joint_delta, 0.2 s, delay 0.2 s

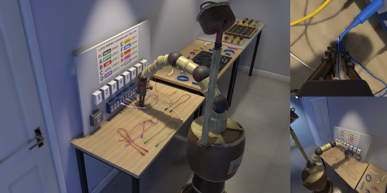R joints -3 43 26 66 5 42 -67, 741 60 26, 3 6 -100, 92 -40 0, 10. Torso joints 239. Base. Camera -832 1452 1453, 62 -57 -54, -67 -74 1

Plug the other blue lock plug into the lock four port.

R504386493571490546566490 B500500500
